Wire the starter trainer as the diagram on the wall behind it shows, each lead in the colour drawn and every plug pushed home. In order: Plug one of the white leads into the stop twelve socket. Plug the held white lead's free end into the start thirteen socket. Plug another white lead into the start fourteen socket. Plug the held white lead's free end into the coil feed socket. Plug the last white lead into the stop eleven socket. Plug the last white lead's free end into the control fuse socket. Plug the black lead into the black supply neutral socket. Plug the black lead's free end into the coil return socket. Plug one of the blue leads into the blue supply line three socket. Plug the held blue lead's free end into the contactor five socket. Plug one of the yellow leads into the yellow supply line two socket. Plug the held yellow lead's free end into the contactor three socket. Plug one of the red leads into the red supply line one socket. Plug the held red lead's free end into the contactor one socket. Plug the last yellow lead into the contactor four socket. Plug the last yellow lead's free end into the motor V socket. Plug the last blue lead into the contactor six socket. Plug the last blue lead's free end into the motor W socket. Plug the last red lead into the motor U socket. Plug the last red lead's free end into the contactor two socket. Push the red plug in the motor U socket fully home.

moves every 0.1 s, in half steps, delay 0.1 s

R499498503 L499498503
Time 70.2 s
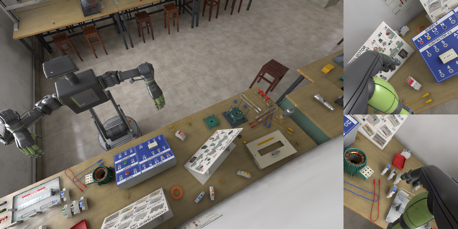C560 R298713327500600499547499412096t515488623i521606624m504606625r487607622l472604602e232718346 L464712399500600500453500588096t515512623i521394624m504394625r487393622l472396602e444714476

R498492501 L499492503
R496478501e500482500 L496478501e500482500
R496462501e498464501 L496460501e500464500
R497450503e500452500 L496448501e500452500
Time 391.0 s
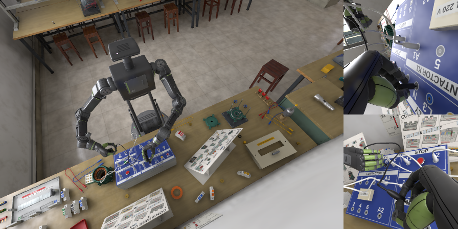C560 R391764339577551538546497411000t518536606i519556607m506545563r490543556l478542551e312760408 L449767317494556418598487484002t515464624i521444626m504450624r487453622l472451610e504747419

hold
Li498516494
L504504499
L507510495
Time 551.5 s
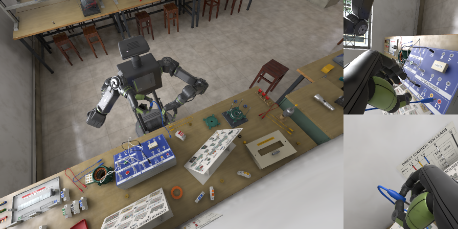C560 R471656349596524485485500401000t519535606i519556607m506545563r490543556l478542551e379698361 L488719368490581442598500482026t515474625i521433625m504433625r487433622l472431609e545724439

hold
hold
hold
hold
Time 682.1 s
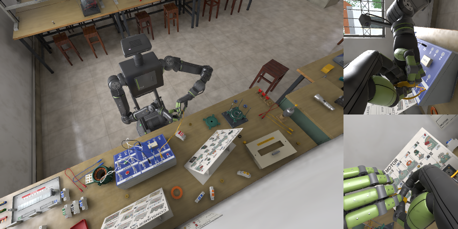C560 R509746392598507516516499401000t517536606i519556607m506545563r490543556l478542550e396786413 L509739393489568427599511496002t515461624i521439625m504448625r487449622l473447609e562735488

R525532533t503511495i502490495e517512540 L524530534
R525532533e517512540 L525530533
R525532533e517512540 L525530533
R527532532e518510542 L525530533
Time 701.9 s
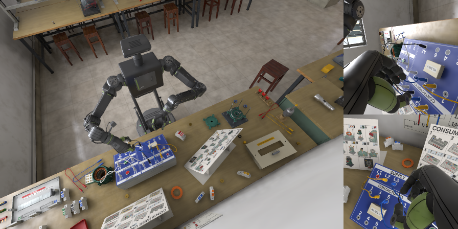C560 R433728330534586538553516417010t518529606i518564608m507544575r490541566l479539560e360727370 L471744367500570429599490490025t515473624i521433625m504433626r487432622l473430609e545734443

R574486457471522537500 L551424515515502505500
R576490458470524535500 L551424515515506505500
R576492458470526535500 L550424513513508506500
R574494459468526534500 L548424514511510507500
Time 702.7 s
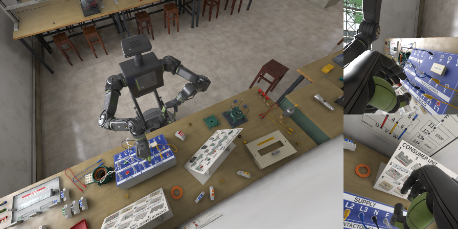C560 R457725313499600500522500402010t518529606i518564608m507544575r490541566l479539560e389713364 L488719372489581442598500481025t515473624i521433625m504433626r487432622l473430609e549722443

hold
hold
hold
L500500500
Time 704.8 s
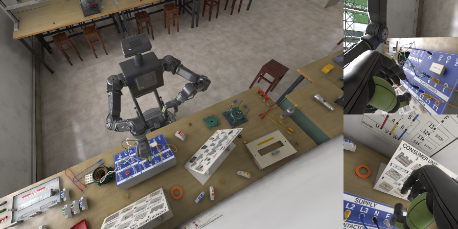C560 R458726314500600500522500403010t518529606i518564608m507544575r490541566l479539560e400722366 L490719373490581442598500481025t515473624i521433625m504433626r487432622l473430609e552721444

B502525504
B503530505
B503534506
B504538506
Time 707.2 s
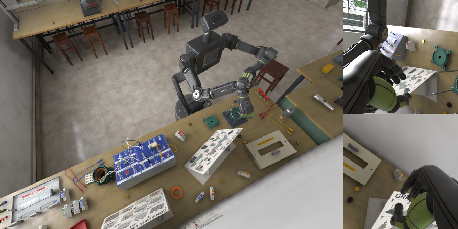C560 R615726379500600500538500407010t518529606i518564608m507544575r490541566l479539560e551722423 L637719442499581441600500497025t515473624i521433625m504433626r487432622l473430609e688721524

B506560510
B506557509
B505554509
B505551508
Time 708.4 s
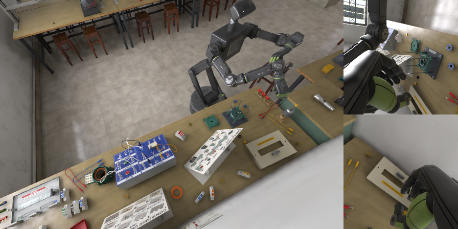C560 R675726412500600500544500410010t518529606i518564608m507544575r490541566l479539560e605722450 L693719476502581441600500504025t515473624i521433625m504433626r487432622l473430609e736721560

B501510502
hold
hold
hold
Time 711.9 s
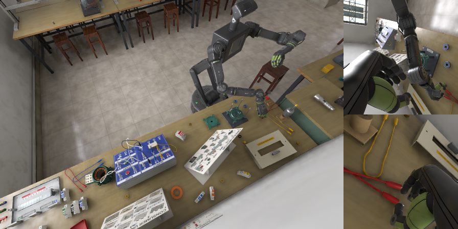C560 R683810422500600500544500410010t518529606i518564608m507544575r490541566l479539560e598763466 L696719479503581441600500504025t515473624i521433625m504433626r487432622l473430609e738721561

R491512516 L496498501
R491512516
R491516516
R495510510
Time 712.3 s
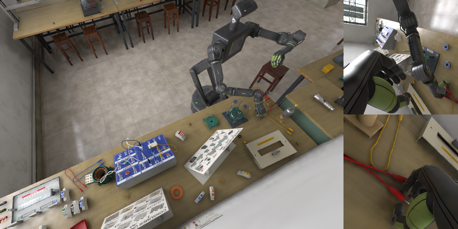C560 R681813425500600500544500410010t518529606i518564607m507544575r490541566l479539560e595766467 L695719479503581441600500504025t515473624i521433625m504433626r487432622l473430609e738721561

R496506506
R497506503501500502500
Rt500499501i500500501
Rt500504501i501496501
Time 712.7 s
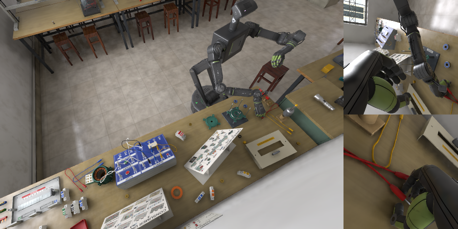C560 R681813426501600499544499410009t518530606i518564607m507544575r490541566l479539560e595766467 L695719479503581441600500504025t515473624i521433625m504433626r487432622l473430609e738721561

Ri500496501
Ri500496501
Rt500503500i500496500
Ri501495500
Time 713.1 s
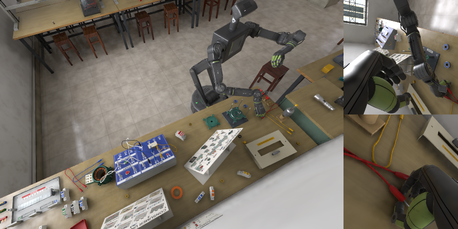C560 R681813426500600499544499410004t518533606i518561607m507544575r490541566l479539560e595766467 L695719479503581441600500504025t515473624i521433625m504433626r487432622l473430609e738721561

Rt500502500
Rt500498500i500500501
Rt500501499i500499499m500500498r500500499l500500499
Rt500504498i500497498m500500497r500500497l500500497
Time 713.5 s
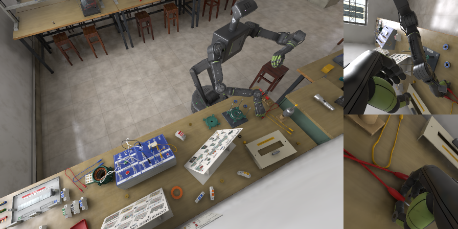C560 R681813425501600499544499410002t517534606i519558607m507544575r490541566l479539560e595766467 L695719479503581441600500504025t515473624i521433625m504433626r487432622l473430609e738721561

Rt501505498i501496498m500500497l501500497
Rt501505498i501495499m500500497r500500497
Rm500500497r500500497l501501498
Rm500500497l500500498
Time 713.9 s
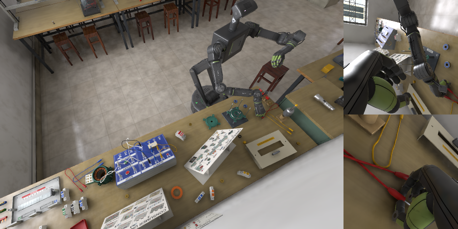C560 R681814425500600499544499410000t518535605i519558606m507544571r490540562l479539557e595766467 L695719479503581441600500504025t515473624i521433625m504433626r487432622l473430609e738721561

Rm500500497r500500497l500500498
Ri500495499m500500497r500500497l500500498
R497502503t501506498i501494498m500500497l500501498
R499486503500500500500t501509496i501491496m500500497r500501498l500501498
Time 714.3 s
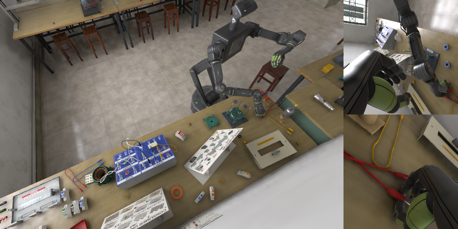C560 R681813425501600499544499410000t518535605i519557607m507544567r490540559l479540554e595766467 L695719479503581441600500504025t515473624i521433625m504433626r487432622l473430609e738721561

R501464497501500497500m500500497r500501498l500501498
R505434490502502493500t501510495i502490495m500501498
R507416485501502491500m500501498r499501499l500501499
R510402481502502489500r499501499
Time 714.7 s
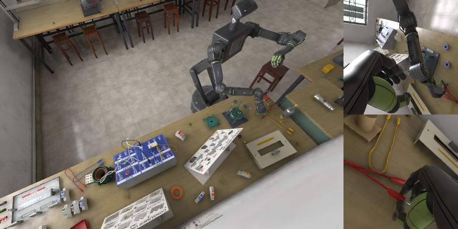C560 R682804424504600500543498410000t517536605i519556607m507545563r490541557l478541552e595763465 L695719478503581441600500504025t515473624i521433625m504433626r487432622l473430609e738721561

R512394476503504486500e509462473
R513388474504504483500
R513386474504504483500
R514386475506504483500
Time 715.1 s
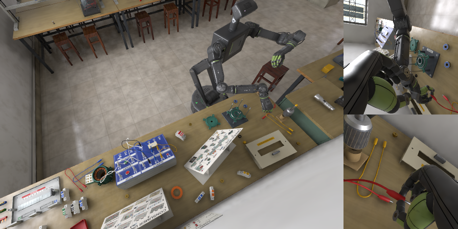C560 R686782418514599502540496408000t517536605i519556607m507545563r490542556l478542551e597755459 L695719479503581441600500504025t515473624i521433625m504433626r487432622l473430609e738721561

R513386478506504483500
R512386481504504481500
R510386486503504480500
R507384491505504479500
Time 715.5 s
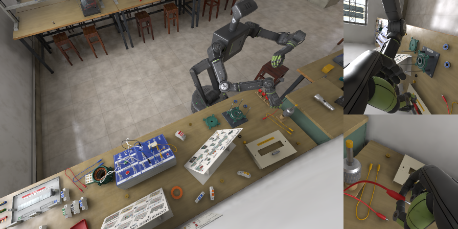C560 R689758414528596505537495407000t517536605i519556607m507545563r490542556l478542551e602746456 L695719478503581441600500504025t515473624i521433625m504433626r487432622l473430609e738721561

R506382498505506479500e516452485
R502384506505506479500
R498384511507506478500
R497386520507504478500
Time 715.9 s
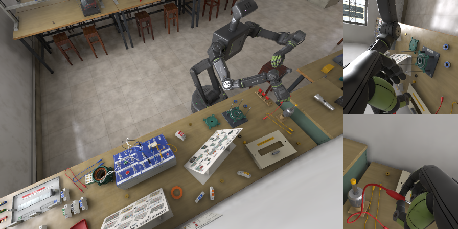C560 R691733413543590508532493405000t517536605i519556607m507545563r490542556l478542551e605736453 L695719478503581441600500504025t515473624i521433625m504433626r487432622l473430609e738721561

R495388526506504476500
R493390533506506476500
R491390538506506476500
R489392545507506474500
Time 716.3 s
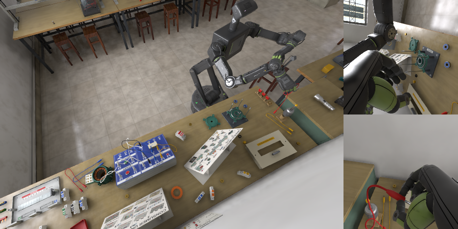C560 R691709419558581510526493404000t517536605i519556607m507545563r490542556l478542551e608729452 L695719478503581441600500504025t515473624i521433625m504433626r487432622l473430609e738721561

R487396550507506474500
R487400556507506474500t503510496r500501499e515466501
R485404563508506471500
R485408568508506469500
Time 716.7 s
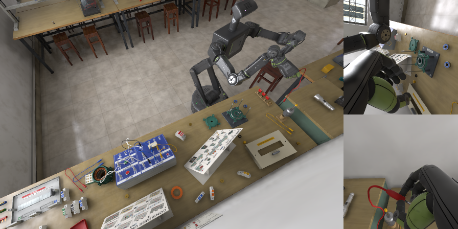C560 R689687429573567510520493402000t517536605i519556607m507545563r490542556l478542551e612722453 L695719478503581441600500504025t515473624i521433625m504433626r487432622l473430609e738721561

R485412572509508467500
R486414576510508464500
R487420580510508464500e512472504
R488426586511510462500e499466498
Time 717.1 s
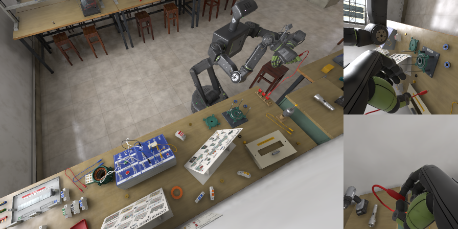C560 R687668444589546509512496401000t518536606i519556607m507545563r490543556l478542551e617717454 L695719479503581441600500504025t515473624i521433625m504433626r487432622l473430609e738721561

R487436584510510460500e502472499
R493460554507504474500
R497484520503500490500
hold
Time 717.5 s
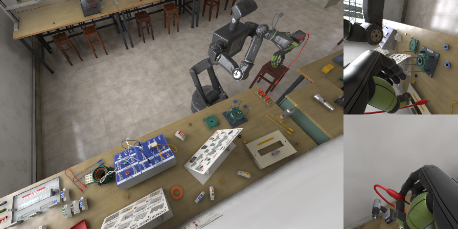C560 R685656458597525506506499400000t518536606i519556607m507545562r490543556l478542551e617713455 L695719479503581441600500504025t515473624i521433625m504433626r487432622l473430609e738721561

hold
hold
R497498503
hold
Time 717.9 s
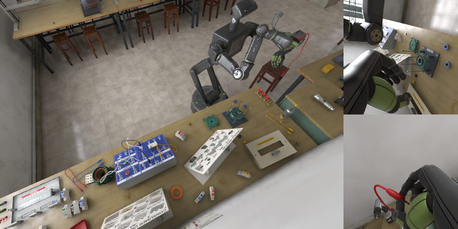C560 R685656458597524506506500400000t518536606i519556607m507545562r490543556l478542551e617713455 L695719478503581441600500504025t515473624i521433625m504433626r487432622l473430609e738721561

R496498506
R497498503
hold
hold
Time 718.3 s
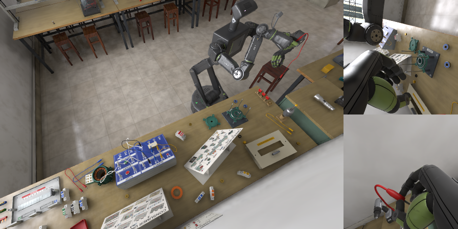C560 R685656458597524506506500400000t518536606i519556607m507545562r490543556l478542551e617713455 L695719479503581441600500504025t515473624i521433625m504433626r487432622l473430609e738721561

hold
hold
hold
hold
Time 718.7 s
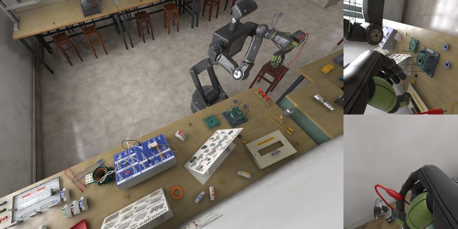C560 R685656458597524506506500400000t518536606i519556607m507545562r490543556l478542551e617713455 L695719479503581441600500504025t515473624i521433625m504433626r487432622l473430609e738721561

hold
hold
hold
hold
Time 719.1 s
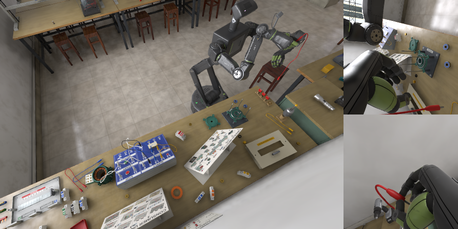C560 R685656458597524506506500400000t518536606i519556607m507545562r490543556l478542551e617713455 L695719479503581441600500504025t515473624i521433625m504433626r487432622l473430609e738721561

hold
hold
hold
hold
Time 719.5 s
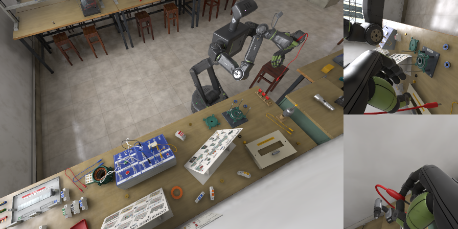C560 R685656458597524506506500400000t518536606i519556607m507545562r490543556l478542551e617713455 L695719479503581441600500504025t515473624i521433625m504433626r487432622l473430609e738721561

hold
B500497499
B499492499
B499486498
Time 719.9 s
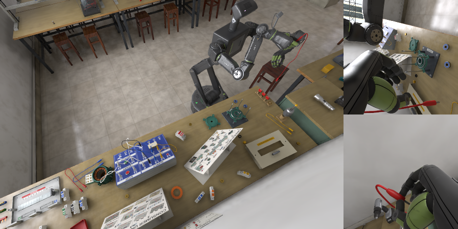C560 R685656458597524506506500400000t518536606i519556607m507545562r490543556l478542551e616713454 L695719478502581441600500504025t515473624i521433625m504433626r487432622l473430609e737721560

B499481497
B498476496
B498471496
B498466495
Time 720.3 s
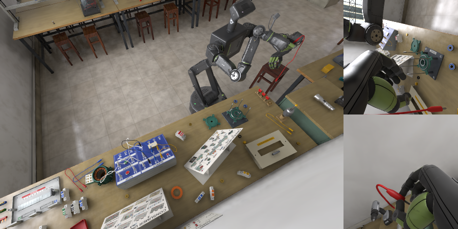C560 R676656452597524505505500400000t518536606i519556607m507545562r490543556l478542551e606713448 L687719472502581441600500503025t515473624i521433625m504433626r487432622l473430609e729721553

B497461494
B497457493
B497453493
B496449492
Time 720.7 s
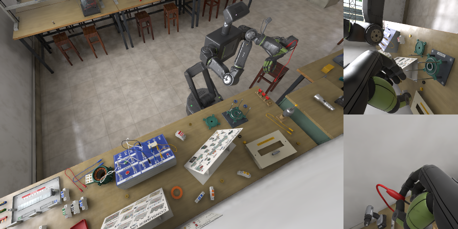C560 R660656441597524503503500400000t518536606i519556607m507545562r490543556l478542551e589713438 L671719462501581441600500501025t515473624i521433625m504433626r487432622l473430609e714721541

B495445492
B495442491
B496439491
B495436490
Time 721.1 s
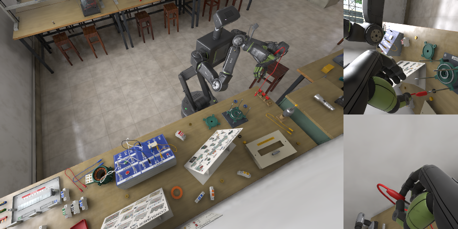C560 R636656427597524501501500400000t518536606i519556607m507545562r490543556l478542551e565713425 L648719447499581441600500499025t515473624i521433625m504433626r487432622l473430609e692721525

B495434490
B495433490
B495432490
B494431490
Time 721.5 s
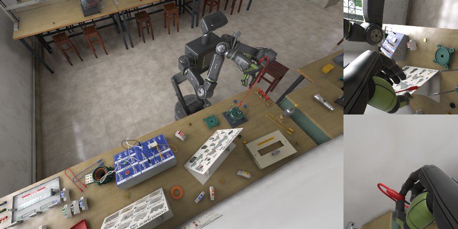C560 R608656410597524498498500400000t518536606i519556607m507545562r490543556l478542551e537713411 L621719430498581441600500496025t515473624i521433625m504433626r487432622l473430609e667721506

B494430489
B495430489
B495430489
B495431490
